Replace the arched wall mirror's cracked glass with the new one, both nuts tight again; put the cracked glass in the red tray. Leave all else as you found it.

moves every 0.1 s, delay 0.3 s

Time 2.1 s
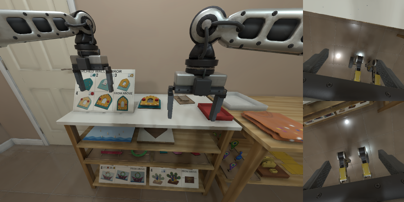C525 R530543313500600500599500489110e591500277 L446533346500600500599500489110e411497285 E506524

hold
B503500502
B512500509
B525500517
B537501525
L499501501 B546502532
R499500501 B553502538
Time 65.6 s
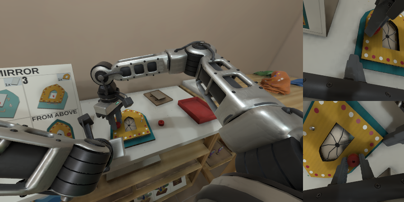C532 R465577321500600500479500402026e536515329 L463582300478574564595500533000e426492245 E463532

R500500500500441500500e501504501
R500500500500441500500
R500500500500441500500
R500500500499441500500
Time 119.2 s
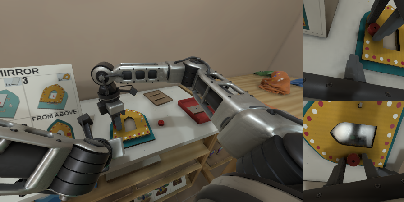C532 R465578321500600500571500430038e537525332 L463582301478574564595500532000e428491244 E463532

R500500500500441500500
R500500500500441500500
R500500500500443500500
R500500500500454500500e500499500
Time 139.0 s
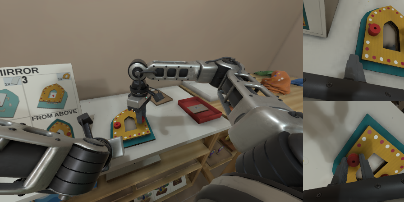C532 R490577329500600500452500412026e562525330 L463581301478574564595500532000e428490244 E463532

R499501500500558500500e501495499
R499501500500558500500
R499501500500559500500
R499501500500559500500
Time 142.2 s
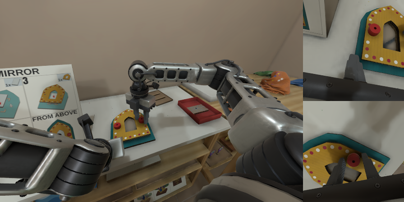C532 R490578329500600500590500457038e562528330 L463582301478574564595500532000e428491244 E463532

R499500501500444500500
R500500500500454500500
R500500500500466500462
R500500500500482500500
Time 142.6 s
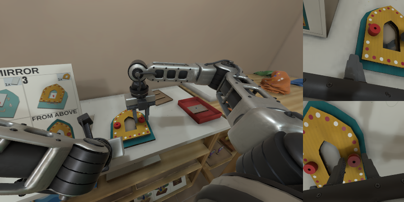C532 R490577330500600500590500543038e562528330 L463582301478574564595500532000e428490244 E463532

hold
R500500500500499500500
R500500500500504500500
R500500500500525500500
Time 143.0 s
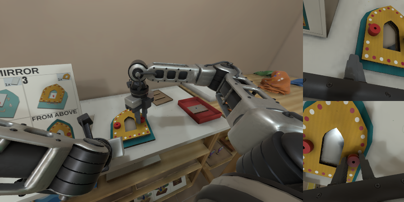C532 R490577329500600500565500576027e562529330 L463582301478574564595500532000e428490244 E463532

R500500500500547500500
R499500500500557500500e500496500
R499500500500558500500
R499500500500558501500
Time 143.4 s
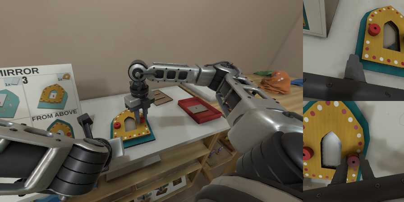C532 R490577329500600500582500557027e562529330 L463582301478574564595500532000e428490244 E463532

R499501500500559501500e501496499
R499500499500559501500
R499500499500559501500
R499500500500559501500
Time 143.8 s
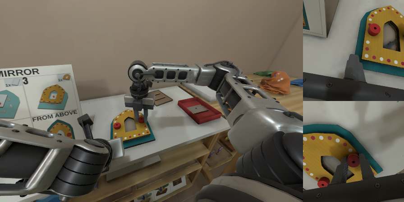C532 R490578330500600500596500472027e562528330 L463582301478574564595500532000e428491244 E463532

R499500500500559501500
R499500500500559501500e500495499
R499500500500558501500
R499500500501558501500
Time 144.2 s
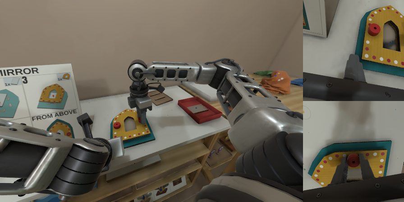C532 R490577329500600500538500408027e562527330 L463581301478574564595500532000e428490244 E463532

R500501500500559500500
R500501500500559500500
R500500500501559500500
R500500500501559500500e502494499
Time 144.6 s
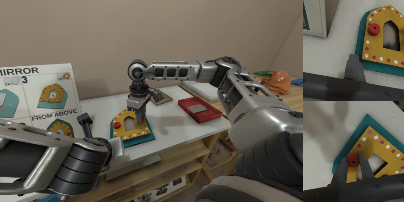C532 R490577329500600500452500412027e562525330 L463581301478574564595500532000e428490244 E463532

R500501500500559500500
R500500500500558500500
R500500500500558500500
R500500500500559500500
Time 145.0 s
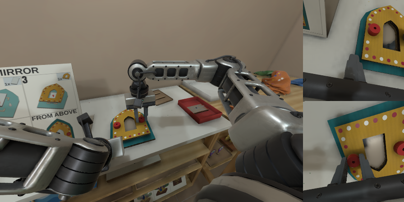C532 R490577329500600500402500483027e562524330 L463581301478574564595500532000e428490244 E463532

R500500500500557500500e500494499
R500500500500547500500
R500500500500534500511
R500500500500518500500
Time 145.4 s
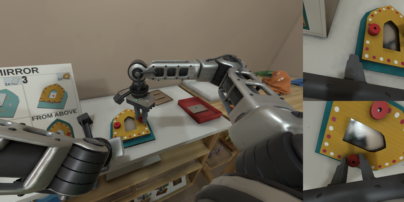C532 R490577329500600500424500565027e562524330 L463581301478574564595500532000e428490244 E463532

hold
hold
R500501501500500500500
hold
